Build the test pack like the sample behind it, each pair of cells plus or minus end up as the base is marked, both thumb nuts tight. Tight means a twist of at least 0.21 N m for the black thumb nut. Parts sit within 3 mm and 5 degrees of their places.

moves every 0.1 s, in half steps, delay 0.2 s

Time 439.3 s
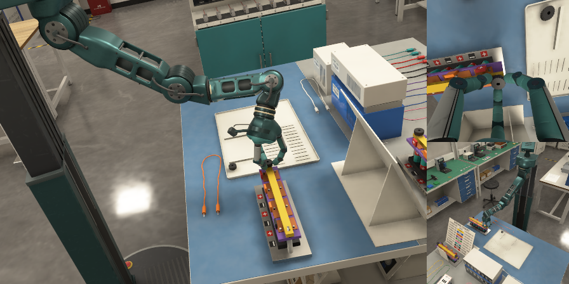C534 R509689487501600500549499587027t500478651i519511652m482510652e450628507

R500500500500400500500m498501500
R499500501499398499500t500499500m498501500
R499500499499398499500t500500501i500500501m501500500
R499500499499400499500t500503501i498499501m503498501
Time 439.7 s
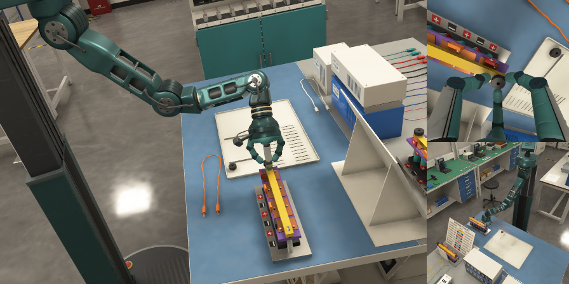C534 R509689487500600501481499598032t500476652i521512651m479512652e439638508

R499500499500402500500i497498501
R499500499500414500500t500505500i496498500m504498500
R500500497500430497500t500505500i495497500m505497500
R500500500500458497500t500505500i495497500m501499500
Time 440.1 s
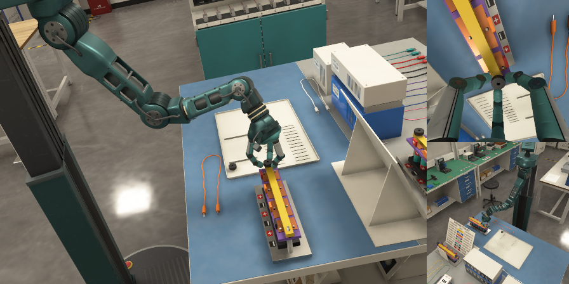C534 R509689487499600500426499567028t500478653i520512653m481511653e432643506

R500500500500484500500t500503498i494497497m506496497
R500502500t500508496i488493494m513493493
Rt500511494i485492491m516491491
hold
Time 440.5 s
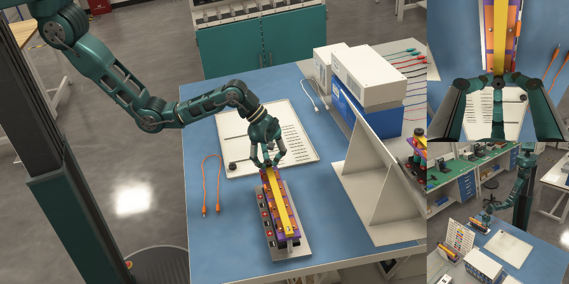C534 R509689487500600500408500539024t500481653i518510653m482510653e429645504

R500500500500518500500
R500500500500542500500i485492492m516491492
R500500500500570500500t500511495m516491491
R500500500500588500500i485492492
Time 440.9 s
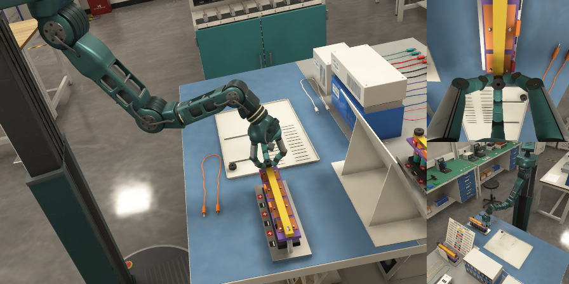C534 R509689487500600500412500547022t500482652i517510652m483510652e430644505

R500500500500598500500i484491492m517490491
R500500500500600500500t500512494
R500500500500602500500
R501500501501602501500
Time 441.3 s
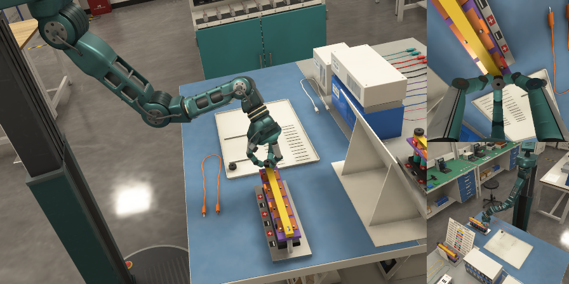C534 R509689487500600501457500590022t500482652i517510652m483510652e437640508

R501500501501600501500
R501500501499600501500t500510496i486493493m514492493
R501500501499586501500t500504498i494497497m506497497
R501498501500568500500t500499500i501500500m499500500
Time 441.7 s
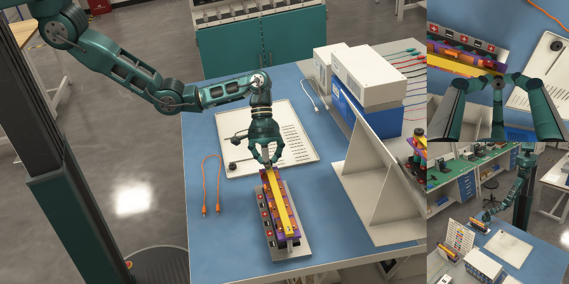C534 R509690487501600501519499598022t500482652i517510652m483510652e446632508

R500498500503522500500
R501500499501474501500t500499500i501501500m499501500
R500502500500434500500t500499500i502501500m498501500
R500500503500412500500t500496500i503502500m496502500
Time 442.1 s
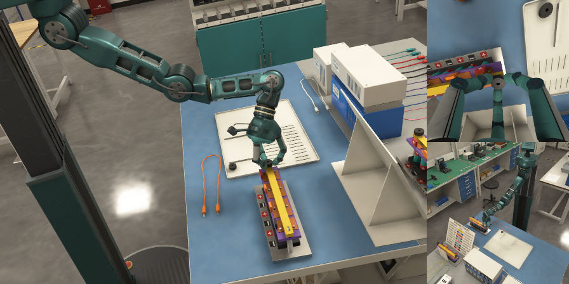C534 R509689487500600500558500582026t500480652i519511653m482510653e453625506

R499500501500402500500t500495500m496502500
R500500500500400500500
R499502499499400499500
R499500499500400497500t500502500i498499500m502499500
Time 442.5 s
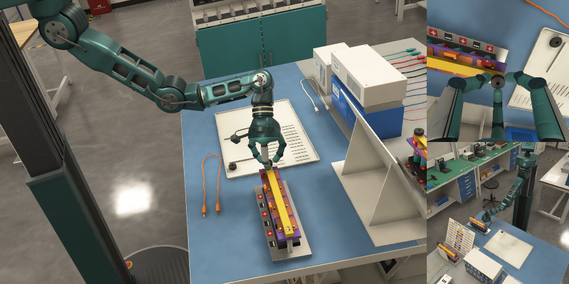C534 R509689487500600500498500600034t500475652i522513653m478512653e442636508

R499500499501400499500t500505500i495497500m504497500
R499500499500400500500
R499500499499414499500t500505500i495497500m505497500
R500500500499434499500t500505500i495497500m505497500
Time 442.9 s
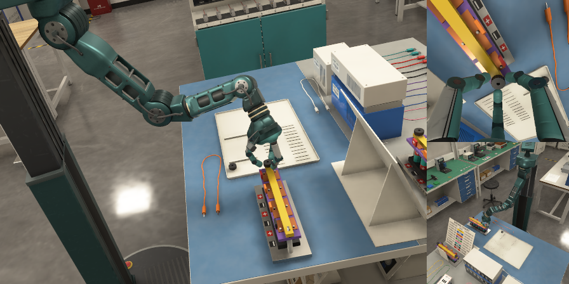C534 R509689487500600501439499579031t500476652i521512653m479512653e434642507

R501500499500478500500t500501500i498499499m501499499
R501502499500526500500t500504498i492496496m507496497
R500502500500564500500t500509495i486492492m513492492
R500500500500588500500t500513494i483490490m518490490
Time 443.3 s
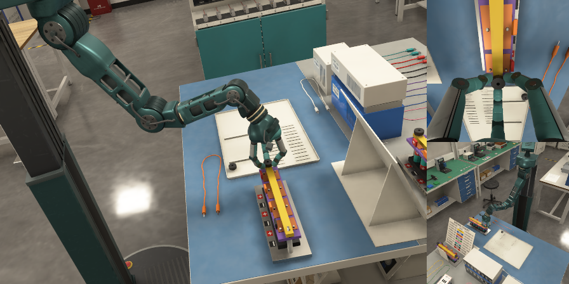C534 R509689487500600500412500548025t500480653i518510653m482511653e430644505

R501500501500598500500
R501500501500600500500
R501498501500602500500
R501498501500602500500
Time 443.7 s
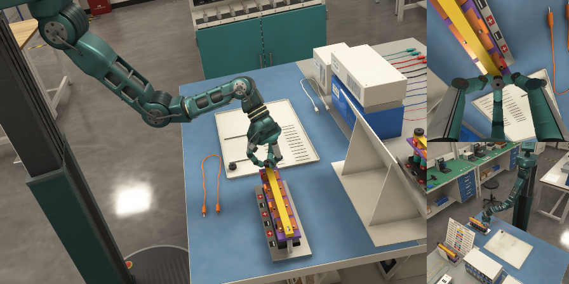C534 R509690487500600500449500586022t500481652i516509652m483510652e435641507

R503498500500600500500
R503498500501600501500t500510496i486492493m514492493
R501498499500588503500t500504498i494497497m506497497
R501498499500568503500t500499500i501500500m499500500
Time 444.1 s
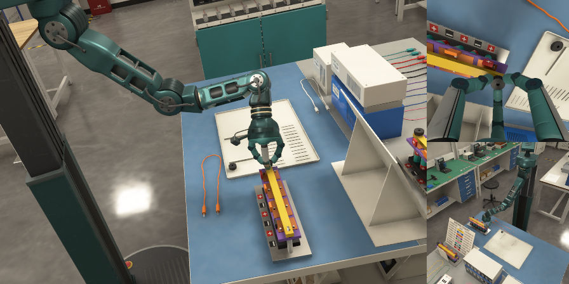C534 R509690487501600500519500598022t500481652i516510652m483510652e446633508

R501498499500524500500t500499500
R501498499500476500500t500498500i501500500m499501500
R501500501501434501500t500498500i501500500m498501500
R499500501501410501500t500496500i503502499m496502500
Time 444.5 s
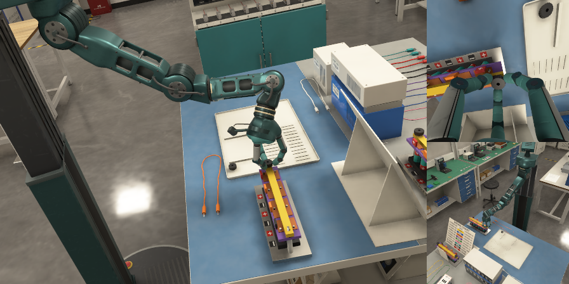C534 R509690486501600500558500581026t500479652i519511653m482510652e453625506

R497502500500402500500t500496500m496502500
R497502500499400499500
R499500501500400500500i501501500
R500500500500400500500t500502500i499500500m501499500
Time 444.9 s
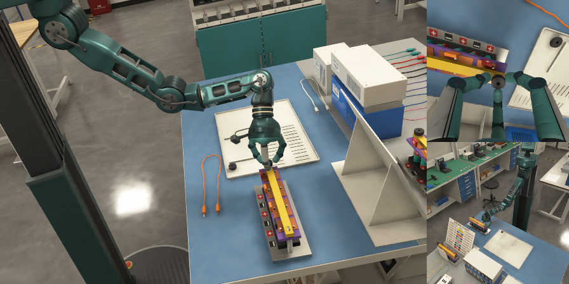C534 R509689487500600501508499600033t500476652i521512652m479512652e445633508

R499500499500400500500t500505500i497498500m504498500
R499500499500400500500
R499500499500414497500t500505500i497498500m504498500
R499500499500432497500t500505500i497498500m504498500
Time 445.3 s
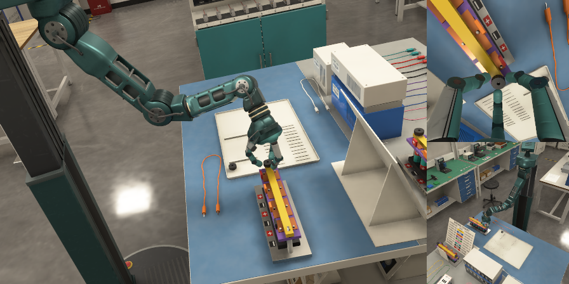C534 R509689487499600500432499574030t500478652i521512652m480512652e432643506

R500500500500458500500t500505500i497498500m502499500
Rt500502499i498499499m503498499
Rt500506496i492496496m510494495
Rt500511494i486492492m516491491
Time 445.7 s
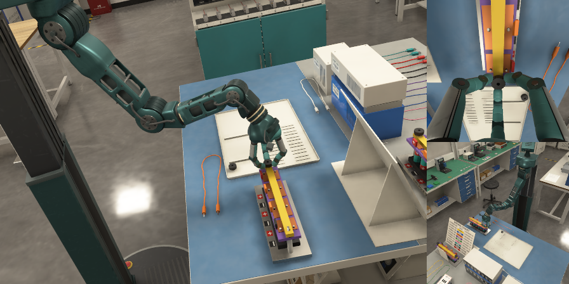C534 R509689487500600500408500540025t500481653i519511653m481511653e429645504

R499500499501502499500t500513494i484491492m517490491
R499500499501518499500
R499500499500542500500i486492493
R499500501499568501500
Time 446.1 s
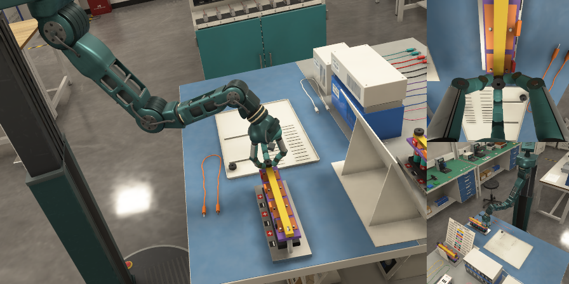C534 R509690487500600501409500541022t500482652i517510651m483510652e429645504

R499500501499588501500
R499500501500598500500
R500500500500602500500
R500500500500602500500
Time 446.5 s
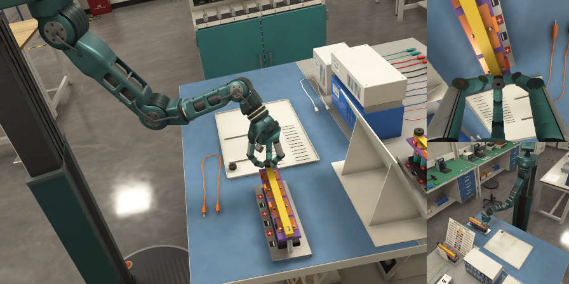C534 R509690487500600500441500581022t500482652i517510651m483510652e435641507

R501500501501600501500
R501500501501600501500
R501500501499600501500t500510495i488493494m513492493
R501500501499586501500t500504498i495497498m506497497
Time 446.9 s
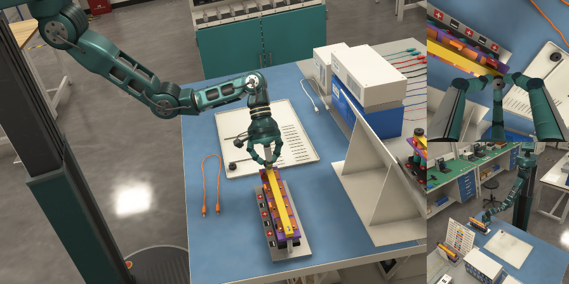C534 R509690487501600501501499600022t500482652i517510651m483510652e443635508

R501500501500568500500t500499500i501500500m499500500
R501500501501524501500t500499500
R501500501501474501500t500499500i501501500m499501500
R500500500501434499500t500498500i502501500m498501500
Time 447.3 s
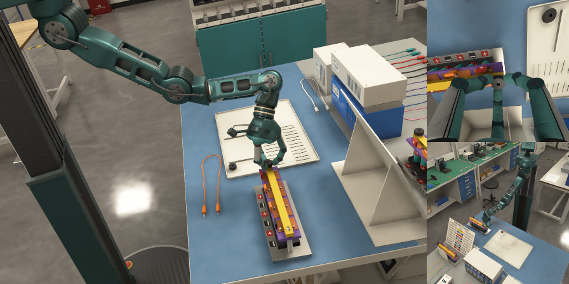C534 R509690487500600499562500579025t500480652i519511652m482510652e454623506

R500500500501412499500t500497500i503502500m496502500
R499500501500402500500
R500500500500400500500t500497500
R499500499499400499500
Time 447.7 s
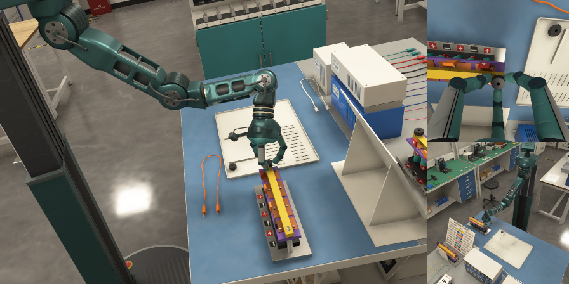C534 R509689487500600501517499599031t500477652i521512652m479512652e445633508

R499500499499398499500t500502500m501499500
R499500499500398500500t500505500i497498500m504498500
R500500500500402500500
R500500500500416497500t500505500m504498500
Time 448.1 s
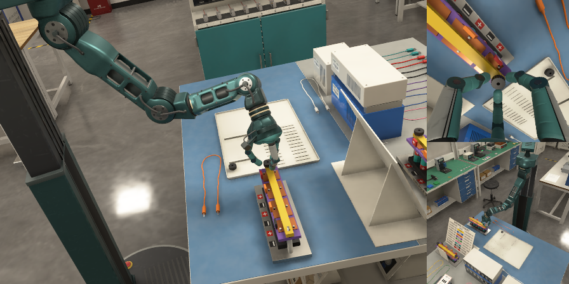C534 R509689487499600500446500584033t500477652i522513652m479512652e434642507

R499500499500434497500t500505500i497498500m504498500
R499500499500476500500t500499500i497498500m501499500
R499502499501524501500t500503498i498499499m503498498
R499502501501566501500t500508496i493496496m510494495
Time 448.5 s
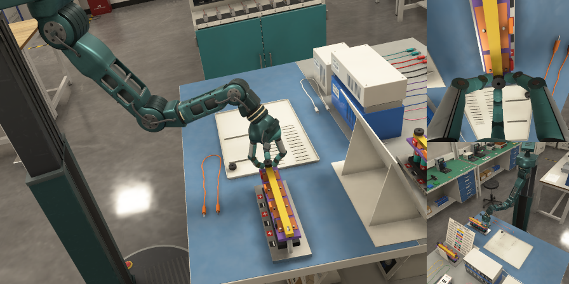C534 R509689487500600500410500544026t500481653i519511652m482511653e430645505

R499502501500588500500t500513494i487492493m516491492
R500500500499598501500t500514494i486492493m516490491
R500500500499602501500m515491492
R500500500500602500500
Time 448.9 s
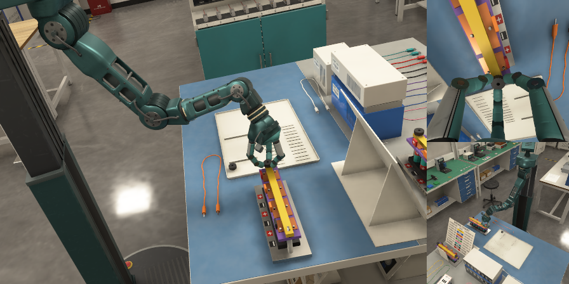C534 R509690487500600501434499575023t500481652i518510651m483510652e433643506

R500500500500600500500m515491492
R500500500500600500500m515491492
R501500501499600501500t500511495i489493494m513492493
R501498501500586503500t500505498i495497498m506497497
